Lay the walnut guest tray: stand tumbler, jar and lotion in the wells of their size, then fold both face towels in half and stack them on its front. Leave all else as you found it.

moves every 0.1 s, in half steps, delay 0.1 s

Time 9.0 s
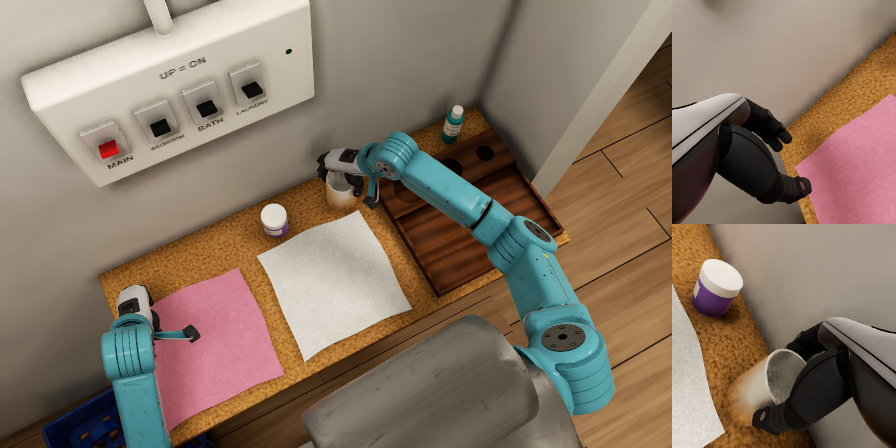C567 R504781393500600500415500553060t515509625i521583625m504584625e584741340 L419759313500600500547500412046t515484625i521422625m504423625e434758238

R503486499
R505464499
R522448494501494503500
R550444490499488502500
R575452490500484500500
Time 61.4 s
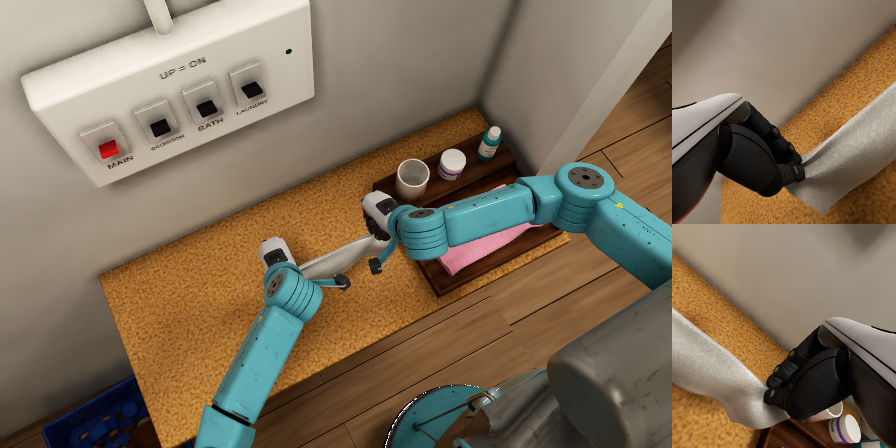C567 R520759358498600503455497589000t515531624i521545624m505542622e603719355 L477759336499600503545503411000t516470624i521457623m504456624e461714244

hold
hold
hold
hold
hold
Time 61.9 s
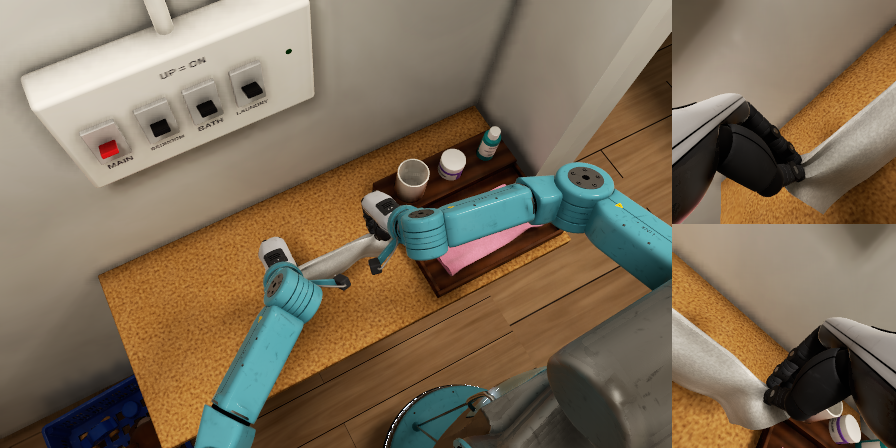C567 R520759358498600503455497589000t515531624i521545624m505542622e603719355 L477759336499600503545503411000t516470624i521457623m504456624e461714244

hold
hold
hold
hold
hold
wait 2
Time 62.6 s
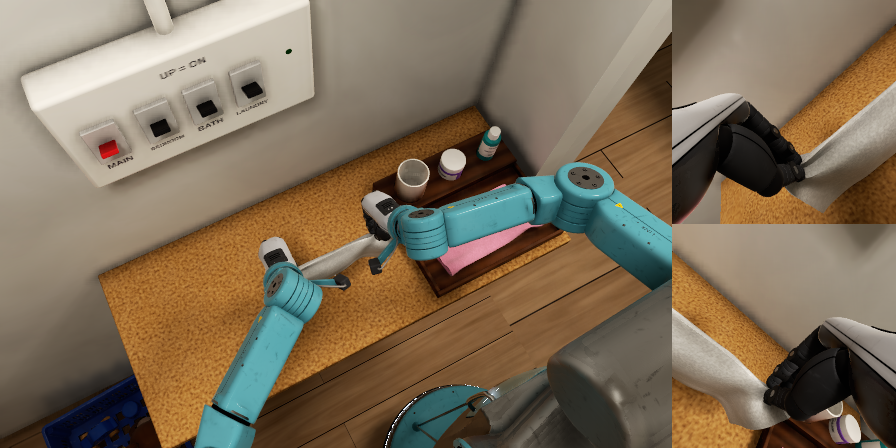C567 R520759358498600503455497589000t515531624i521545624m505542622e603719355 L477759336499600503545503411000t516470624i521457623m504456624e461714244

hold
R512500507503500499500 L511500509502500501500
R525498517 L525498517e502502524
R542496527e540496526 L540496526e506504541
R553494536e555494529 L553494533
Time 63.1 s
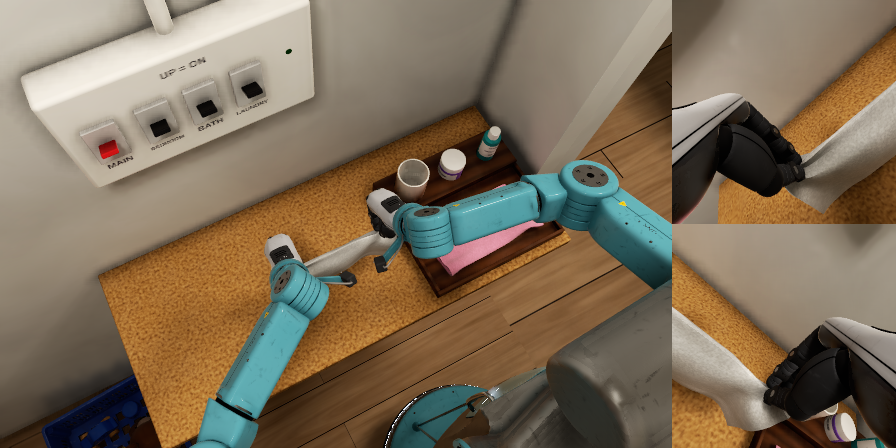C567 R524759360498600504455496589000t515531624i521545624m505542622e605720356 L480759338499600504545504411000t516470624i521457623m504456624e462714246

R569494545e571496532 L568494542
R579494551e585498533 L579494551
R586494555e591496530 L586494555
R585492556e595494523 L586494555
R585492556e595490516 L584492554
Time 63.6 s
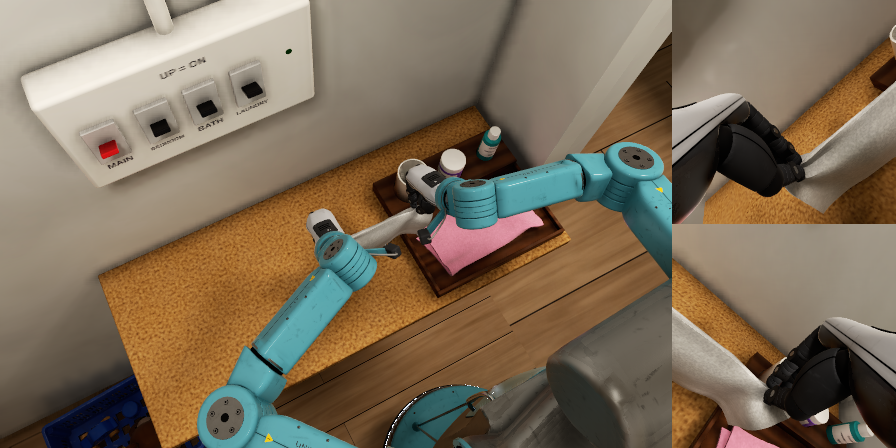C567 R545757374498600504455495589000t515531624i521545624m505542622e629718366 L502757352499600503545504411000t516470624i521457623m504456624e470719269

R586494555e593488510 L584492554
R586494555498498499500 L584494554500498500500
R586492555 L584494554
R584492554 L584492554
R584492554 L587492553
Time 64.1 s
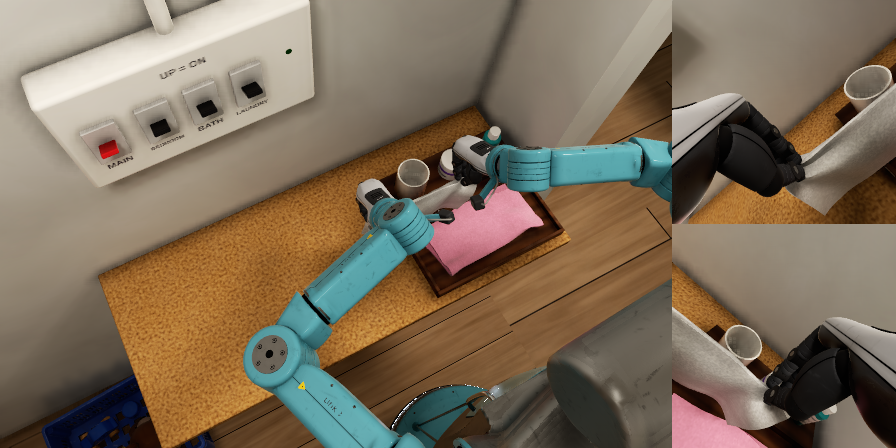C567 R568755388498600503454496589000t515531624i521545624m505542622e653715366 L524755366499600503546503411000t516470624i521457623m504456624e485720290

R585494556e582478485 L587492553e574488564
R583494555e577476482 L583494553e575484558
R574494548e567480481 L572494547e570486547
R561494538e551482484 L561494538
R546496529e539490485 L546496529
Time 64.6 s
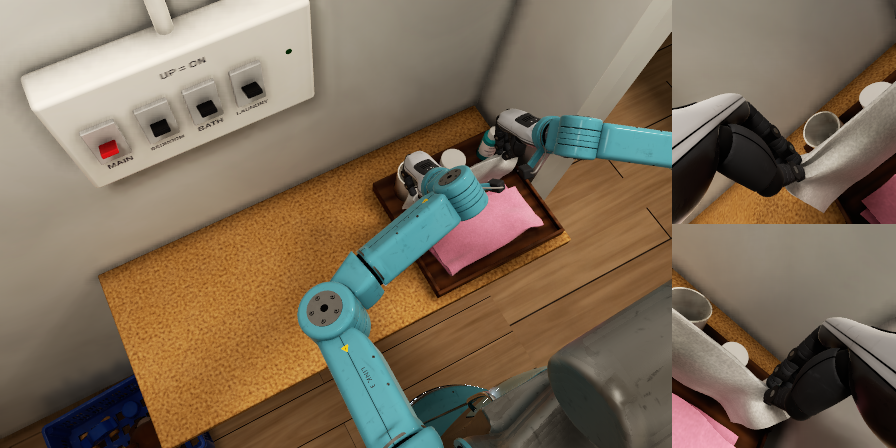C567 R588754401498600503454497589000t515531624i521545624m505542622e672710362 L544754379498600503546503411000t516470624i521457623m504456624e504717304

R532500521e525494489 L532502521e531486518
R520522505 L519522504e515498506
R514546492 L510544490
R510560483 L508560482500500500500
R510560478 L510560478
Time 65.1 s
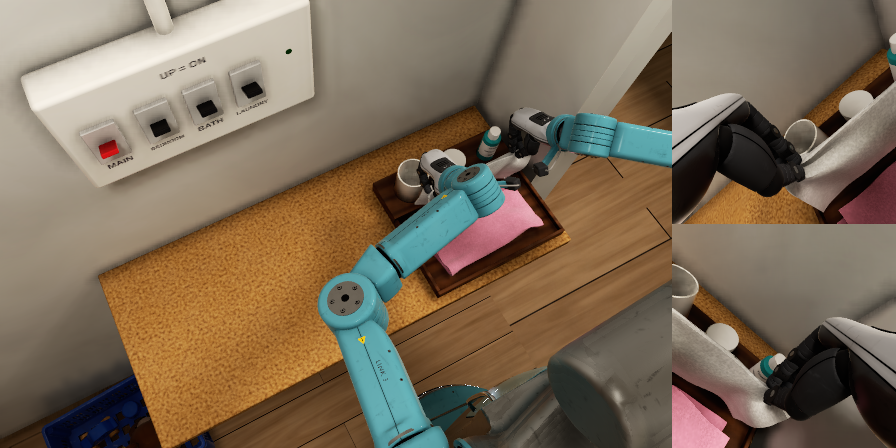C567 R593760402498600503454497589000t515531624i521545624m505542622e676710359 L550760380498600503546504411000t516470624i521457623m504456624e508717306

R515554470 L515554470
R522548462 L520548461
R523542456 L522544455
R525542452 L524542451e498526487
R525542452 L525540452e500524488
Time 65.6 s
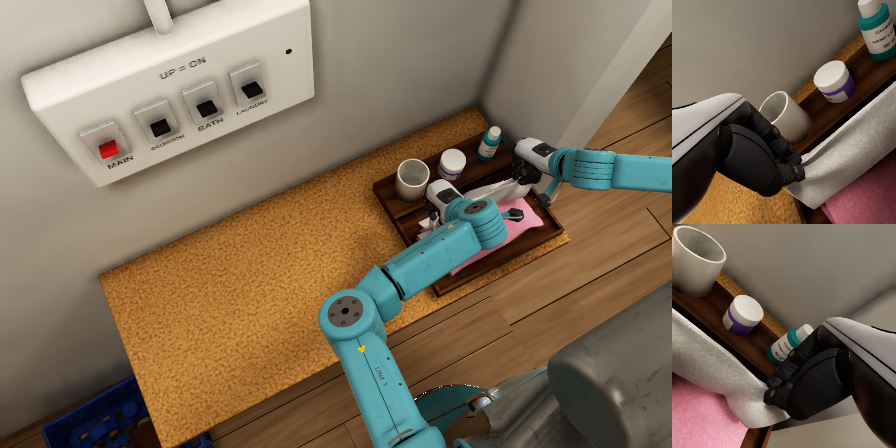C567 R598774392498600503454496589000t515531624i521545624m505542622e682715354 L555774369498600504546504411000t516470624i521457623m504456624e508727301

R527540453 L525540452e503526488
R525538452 L525540452
R525538452 L525538452
R521534459 L520534458
R516528468 L516528468
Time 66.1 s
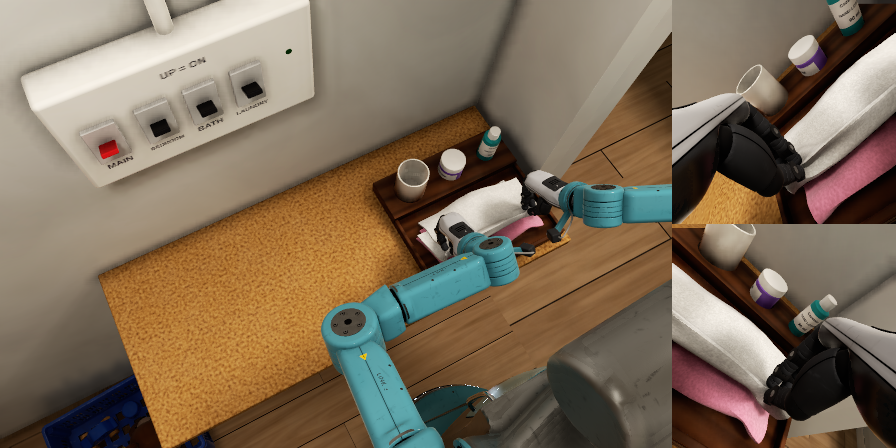C567 R604783380498600503454496589000t515531624i521545624m505542622e687717350 L561783358498600504546504411000t516470624i521457623m504456624e509733298

R511516481 L508516482
R504506493 L504506493
hold
hold
hold
Rt504534485i497482489m500496497 Lt504465485i498516491m501505496
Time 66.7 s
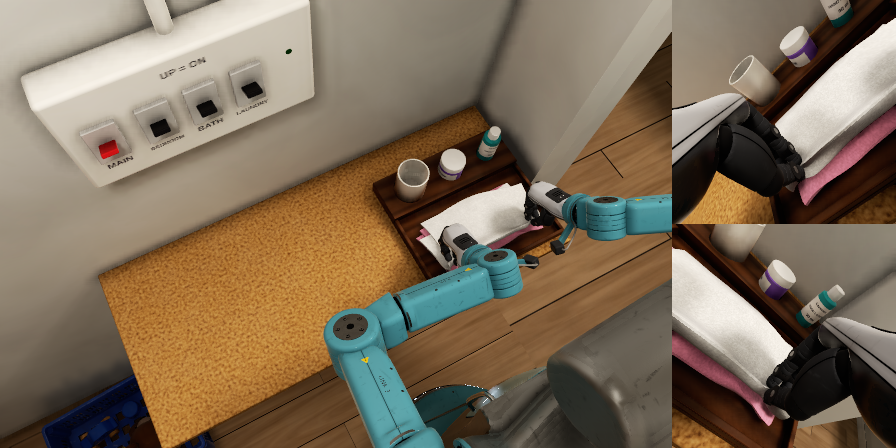C567 R606786377498600503454496589000t515531624i521545624m505542622e689718348 L563786355498600503546504411000t516470624i521457623m504456624e510736296

Rt501510497i500507501m499518504 Lt501489497i500491502m499483503
Rt500479502i501539504m499540505 Lt499520502i501460505m499462504
Rt499467501i501541502m499548502 Lt499532501i500455503m498454501
Rt499465501i499533500 Lt499534500i500466499m499466498
R500496500t500482499i499518497 L500494500t500517498i500481497m500484497
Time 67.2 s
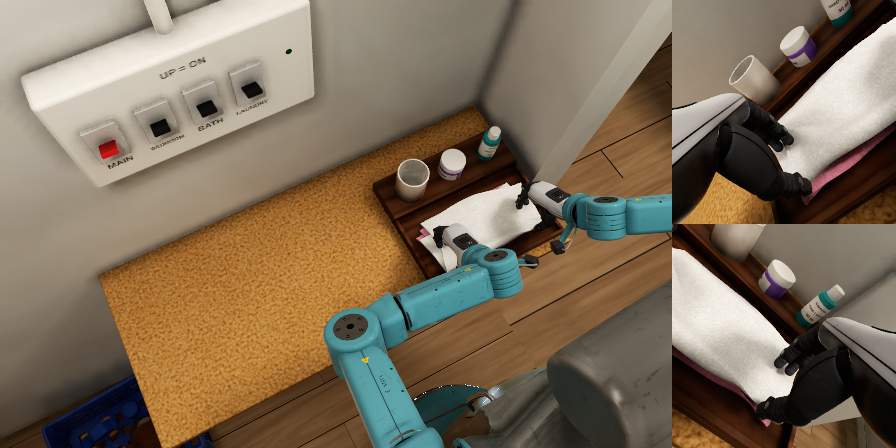C567 R606786377498600503454496589059t515510626i522582628m504585627e689718348 L563786355498600503546504411059t515491626i521418628m504415627e510736296

R498478503t500495499 L497470505498500499500i500492498
R495456509498498499500i500504499 L492444509497500498500t500501500e489470515
R492436514497500498500 L475428507495500497500e474462513
R489422519495500497500 L455428497e457464503
R486424524 L431444483497500498500
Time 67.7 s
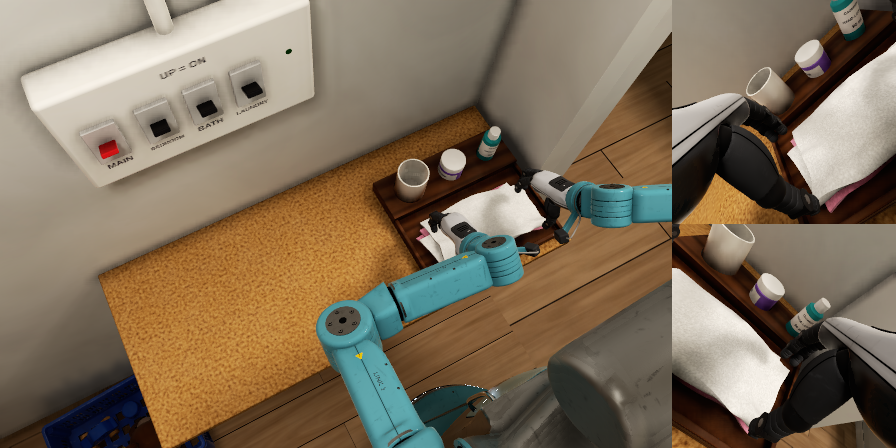C567 R605776379499600502454498589080t515500624i521594625m504594625e689714349 L559774356500600501547501411080t515501624i521406625m504406625e507731298

R484432528 L410462471
R487450522e489482515 L398474464
R490466517 L398476461
R495482509 L401476463e420476435
L409476466e429472435
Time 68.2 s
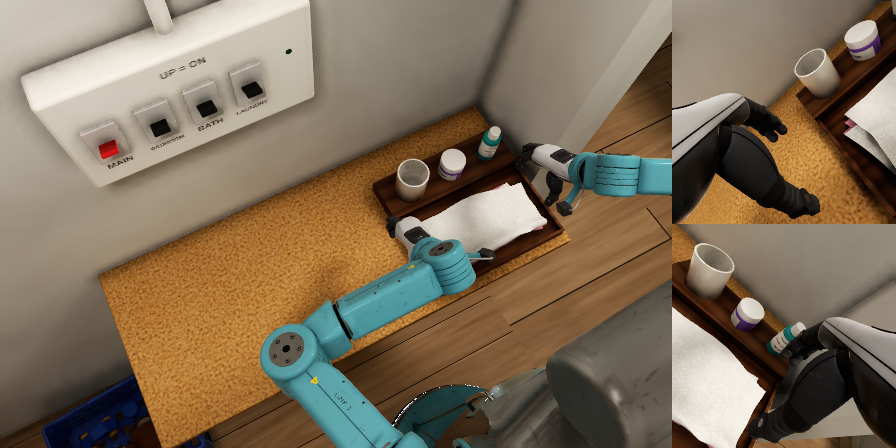C567 R602762385500600500454500589080t515500624i521594625m504594625e687709353 L535765347501600500546500411080t515501624i521406625m504406625e487726288

L427480474
L450488483
L475494492
L492498498
hold
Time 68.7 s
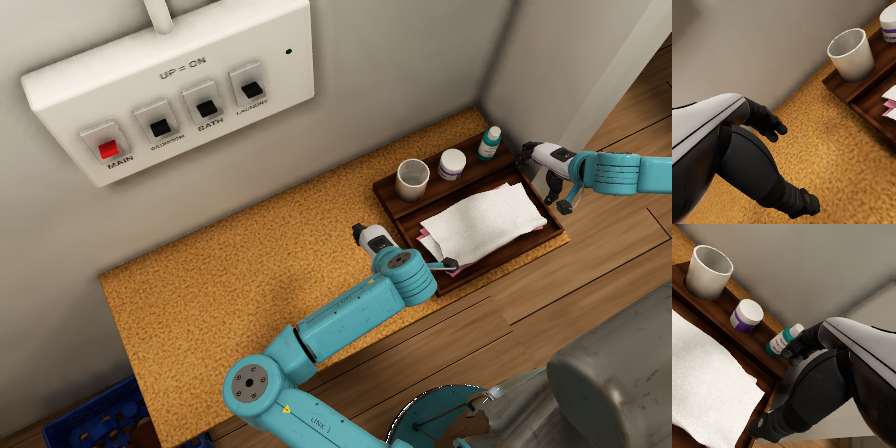C567 R602761385500600500454500589080t515500624i521594625m504594625e687709353 L521761342500600500546500411080t515501624i521406625m504406625e474722276

hold
R502512504t500506500i500494500m500494500 L521510512t500495500i500506500m500506500
R503526506t500512500i500489500m500489500 L544522528502500501500t500489500i500512500m500512500
R507540508502498501500t500512500i500488500m500488500 L566530541t500489500i500512500m500512500
R507546511t500512500i500488500m500488500 L574534548502500501500t500489500i500512500m500512500e563520560
R507550511503500502500t501500500i500499500m500499500 L579538551502500501500t500490500i500505500m500506500e569518561
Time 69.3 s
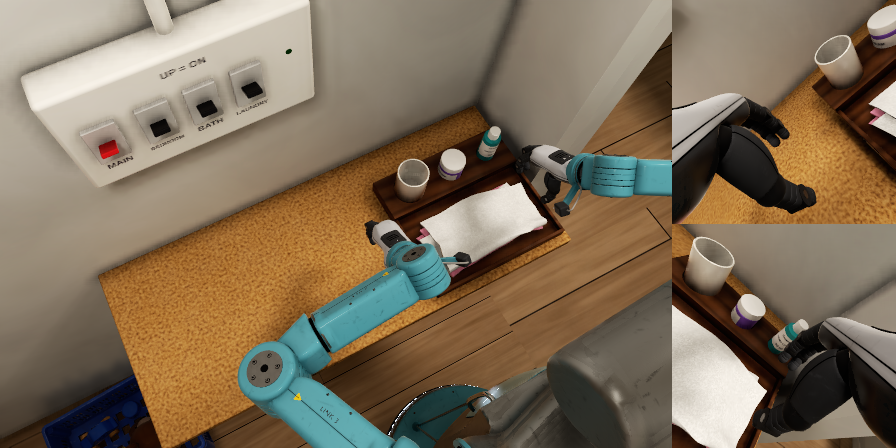C567 R603766386500600501453499588060t515510624i521584625m504585625e687711352 L529765347500600500546500411060t515492625i521417625m504416625e481725282

R506554510t501510499i500494499m500497499 L581538552503500502500t500492500i500505500m500505500e575518555
R505552507502500501500t499500500i500497500m500497500 L582538550t500497500i500504500m500504500e580518549
R505544507t499504500i500495500m500495500 L582536550503500502500t500502500i500501500m500500501e582516543
R504540505502500501500t500502500m500496500 L577538547t501492498i500506499m500503499e580514537
R501538503t501514498i500492499m500497499 L567540544t500498500i500501500m500501500
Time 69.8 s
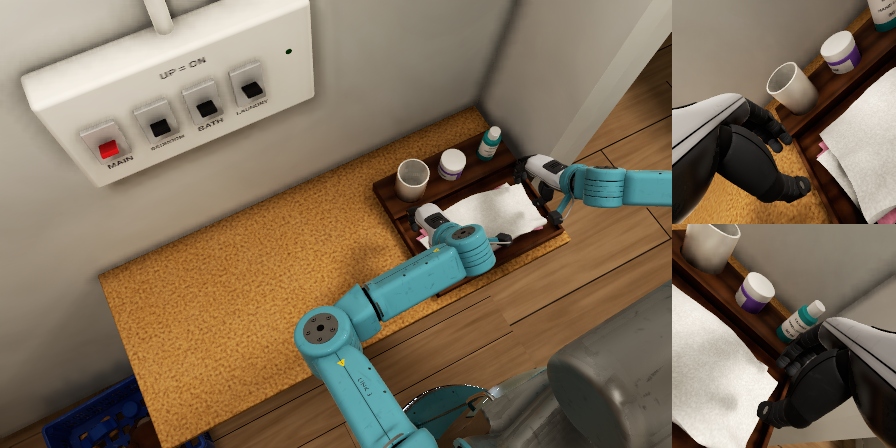C567 R604779388499600502453497588045t515516624i521576625m504577625e687715351 L550775361498600502547502412043t515483625i521425625m504424625e501729297

R500536500t500501500i500499500m500498500 L546546529t500493499i500505499m500503499
R500534500t500507499i500495499m500497500 L524550514503502499500t500502501i500498501m500500501
R500526500t500495501i500503501m500500501 L509548505
R500518500 L501540503
R500510500t500495501 L500524500t500501500
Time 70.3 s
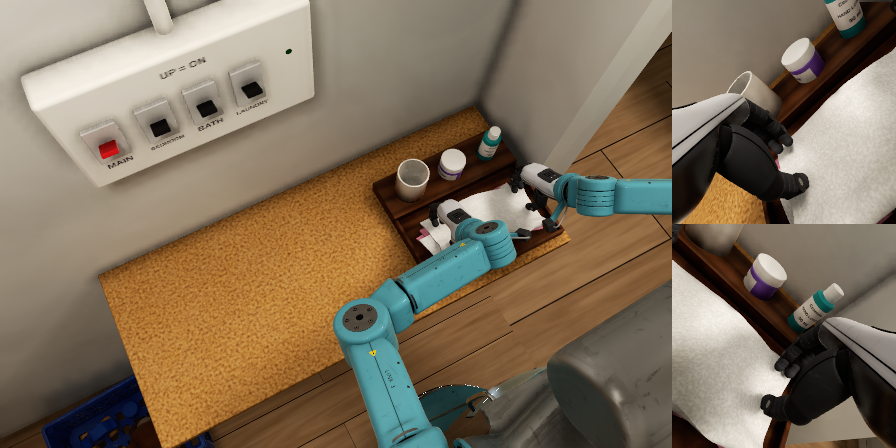C567 R604788389499600503453497588033t515524624i521571625m504573625e685719351 L561787367498600503546503411038t515479624i521426626m504426625e514734300

hold
Ri500501500 L498502499
Rt500498500 Lt500501500
hold
Rt499498500i500502500 L500502500
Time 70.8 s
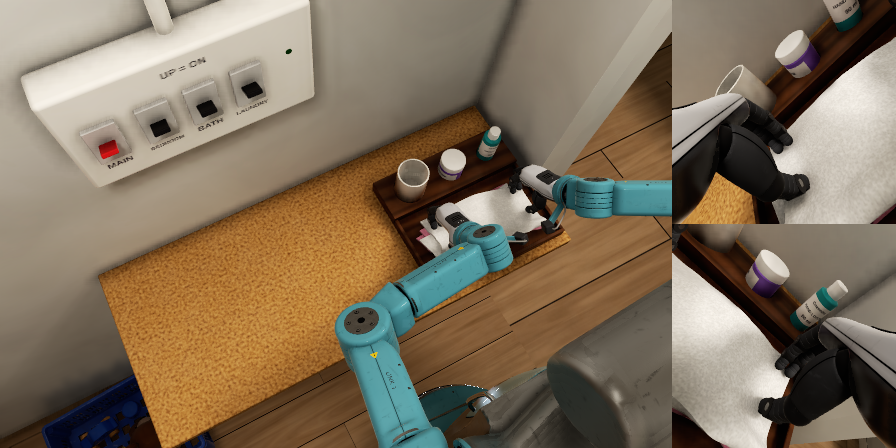C567 R604789389499600503453497588040t515520624i521574626m504574625e685719351 L560790367498600503546503411040t515480624i521426626m504425626e515735299

R500502500t499498500 Lt500501500
L500504500
Rt500498500i500501499
R500502500 L500502500
Lt500502500
R500502500 L500502500
R500502500i500501501 Li500500499
hold
R500502500
hold
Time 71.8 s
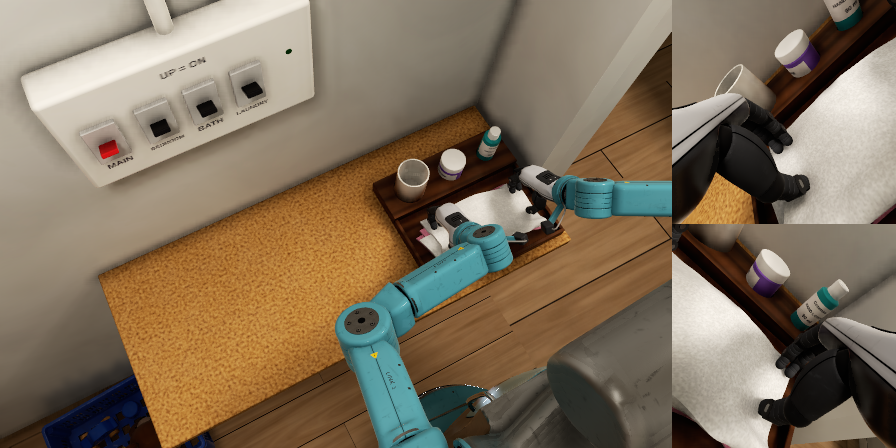C567 R604790389499600503453497588040t515519624i521575625m504574625e685719351 L560790367498600503546503411040t515481624i521426625m504426626e515735299

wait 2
R499502502500498500500i500500501 L499502497500498500500
R496502500500494500500i500500501 L500502493500494500500t499502500
R493502500500492500500i500501500 L500502488500492500500
R491502499500492500500i500501500 L499502486500492500500
R491500499500492500500 L499502486500492500500i500500501
R490500501502490501500t501500501i500501500 L499502486500490500500
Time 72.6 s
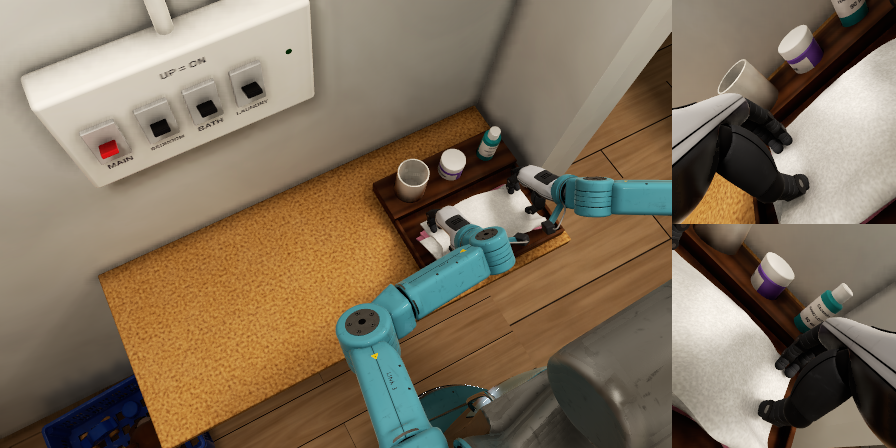C567 R603790389499600503449497586041t514518624i521574626m504574625e685719351 L560790365498600503551503414039t515480624i521425625m504425626e515736298

R493502500 L499502490t499503501m500500499
R496502500499496502500t502501501 L499502495499496502500i500501500
Rt502502500i501502500 L499504497m500501499
R498502499500500500500t503502500
Lt499504500
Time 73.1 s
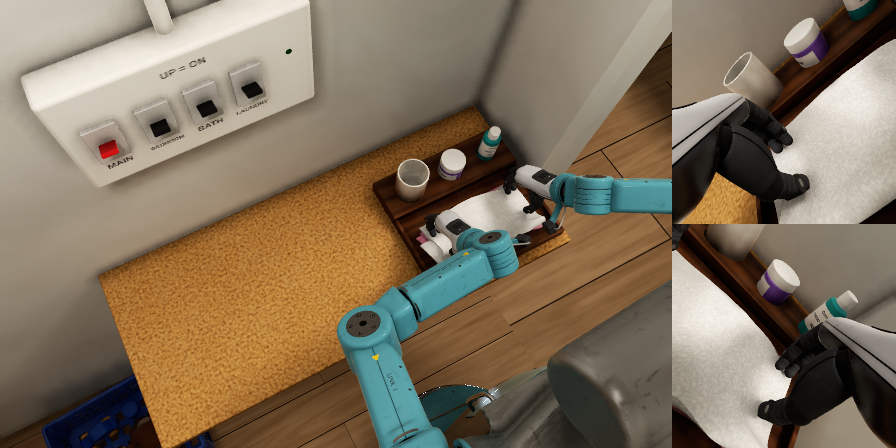C567 R602790389498600503445497583042t514517625i521574626m504574625e684719351 L560790364498600503555504416039t515480625i521426626m504425625e516737298

Rt503503500
Rt503503499i500502499 L499502497
R495502501500496500500 L500502493500498500500i500501499
R492500502500494500500 L499502490500494500500t499504501m500500501
R490500501500492500500 L500502488500492500500
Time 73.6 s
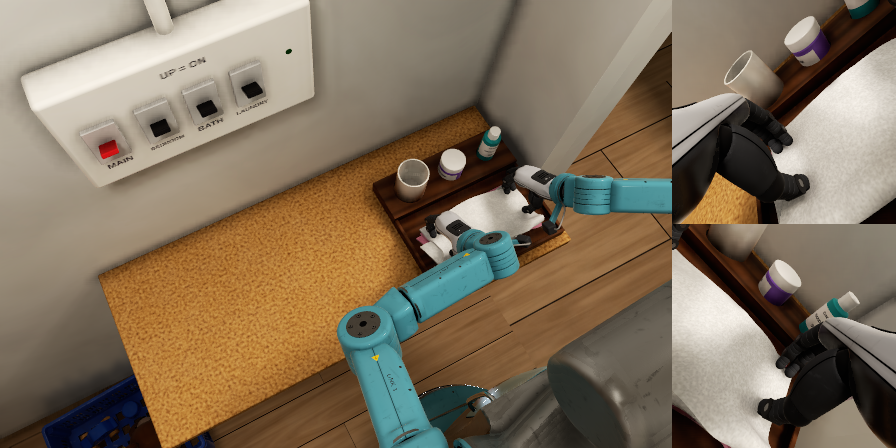C567 R602790389499600503443497582041t516519624i521575624m504574625e684719351 L560790363498600503556504417039t515480624i521426625m504426625e515737298

R490502501500492500500i500501501 L501502487500490500500
R490502501500492500500 L501504487500490500500t499505500
R490502501500492500500t501501500 L500502488500492500500i500499500
L501502491
Rt501502500i501500501 Lt498505500
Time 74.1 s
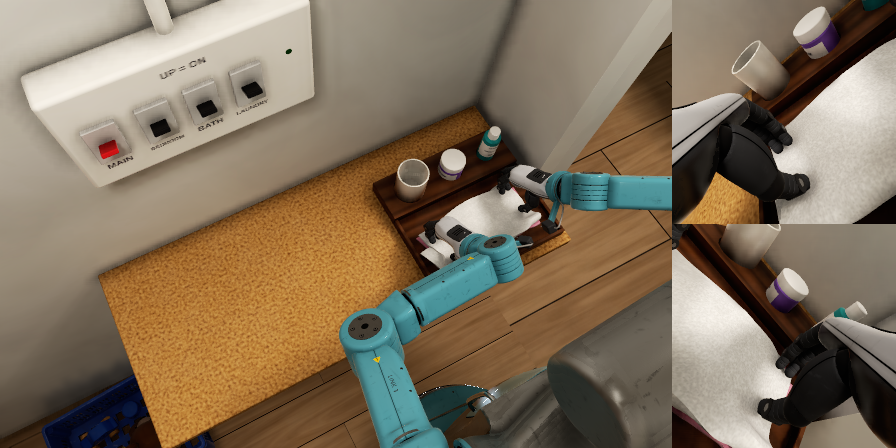C567 R599790389499600503437497578041t516519624i521575625m504574625e683719352 L560790360498600503562504422040t516481625i521426625m504425626e516739297

Lm500501500
Rt501502500
hold
R500488500499500502500t500496500i500507500m500505500 L499486497t498511500i500494501m500494500
R500462500497500501500t500489500i500514499m500511500 L499458497497500498500t498519499i500489500m500486499e491480511
R501436498497502498500t501483500i500520499m500514500 L490436497498500496500t499522498i500487500m500483499e473458519
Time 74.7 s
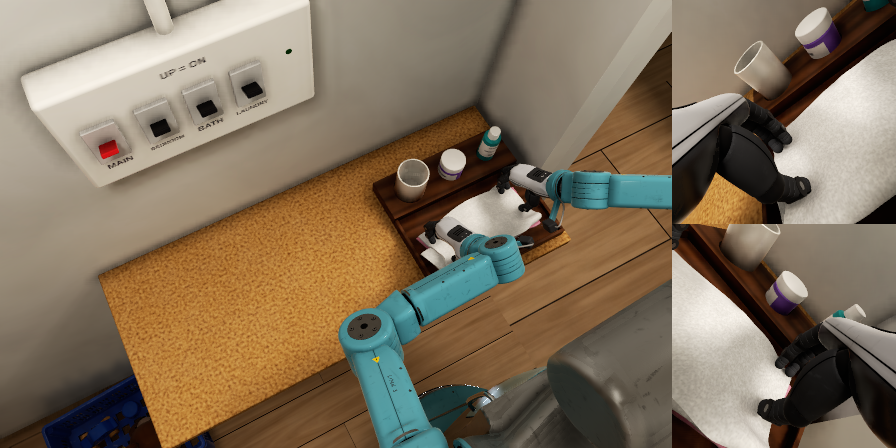C567 R599787389498600502437497578050t515515624i522581626m504580626e684718352 L560786360498600502562503422056t514490624i521420626m504419626e515737298

R505416496497506498500t500488500i499510499 L473424491498504496500t500510500m500490500e453454514
R508412491497514498500t500495500i499502500 L448432479497508498500t501499500m500497500e431466495
R512414484498522499500 L424446467497510498500t501494501m500501500e414476473
R512428484498524499500i500498500 L410458459498512499500e403478455
R510448487498518499500 L407462457500512500500e402476445
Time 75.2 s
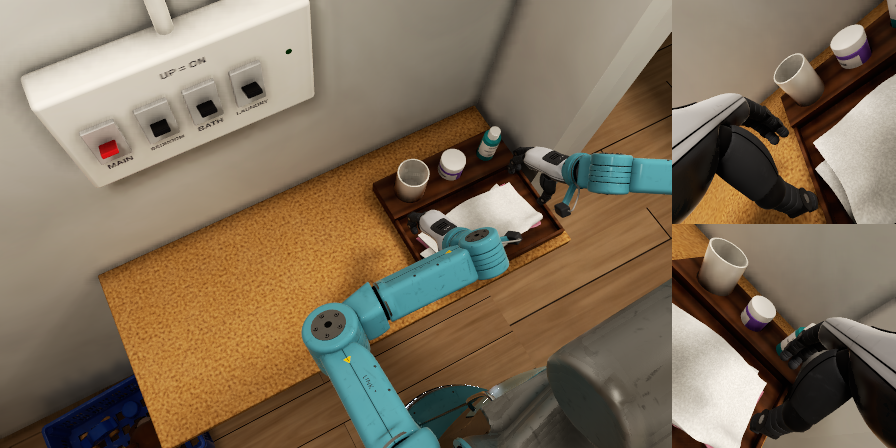C567 R601767387499600500447499585071t516504624i521590625m504589626e686711352 L548771354500600500557500418071t515497624i521411625m504410625e502730297

R505470491500512500500 L409464458500512500500
R502486497 L411466462499512502500
L422470466497510501500
L443478474498508499500
L467486485
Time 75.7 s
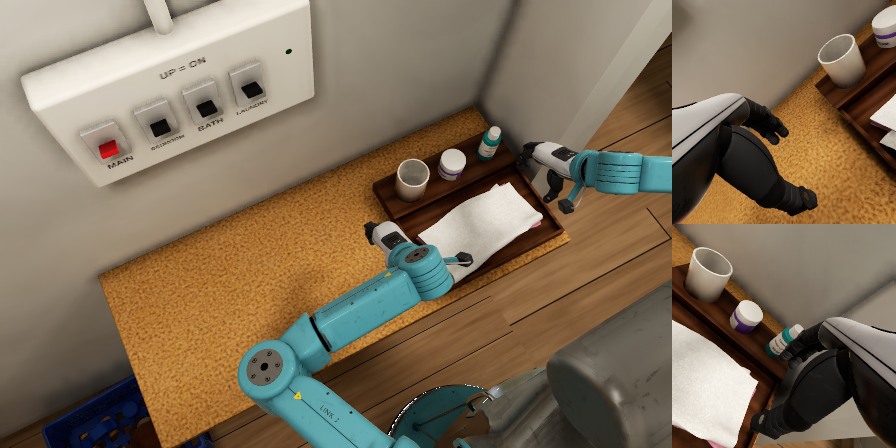C567 R602761385499600500453499588070t516504625i521589625m504589626e687709352 L525763344500600500548500413070t515496624i521411625m504410625e479724281

L487494495499502502500
hold
L500502500500500500500
hold
hold
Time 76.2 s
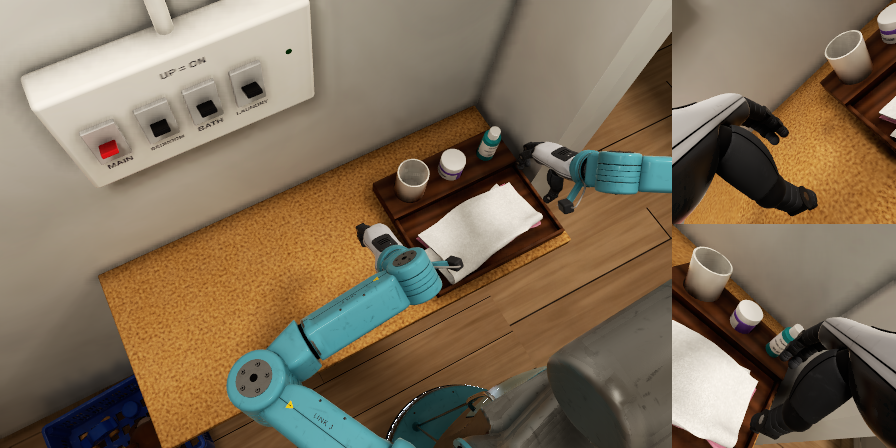C567 R602761385499600500453499588070t516504625i521589625m504589626e687709353 L523762343500600500547500412070t515496624i521411625m504410625e476722277

R482510487500496500500t500502500i500496500m500497500
R463522476500494500500t500508500i500491500m500492500
R445532463501492498500t500512500i500487500m500488500
R435536457503490499500t499511500i500487500m500488500
R430540453502488501500t499510500i500489500m500488500
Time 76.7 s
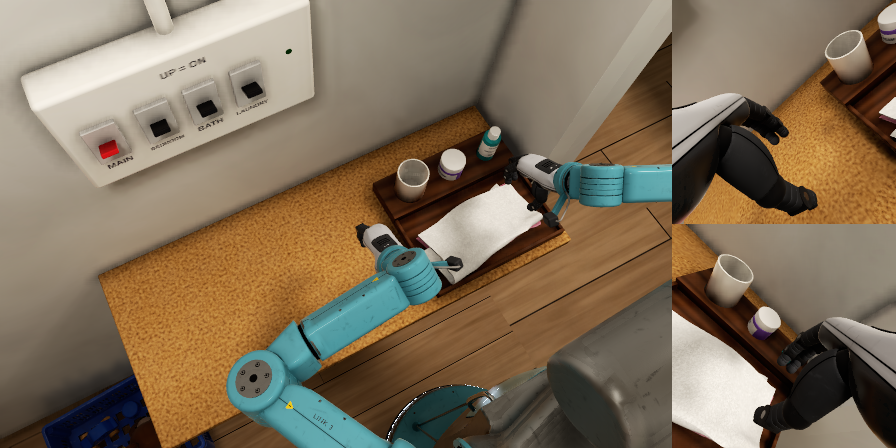C567 R594766380500600501449499586051t516513625i521578625m504580626e682713355 L523762343500600500547500412070t515496624i521411625m504410625e476722277

R430540453502488501500t500510500i500495500m500494500e436542518
R429540452502490501500t500500499i500499500e434542515
R430540453502490501500t501508498i500493499m500496499e432542509
R439542458502490501500t500501500i500498500m500498500
R448542465502492501500t500507499i500496499m500497499 L500500500
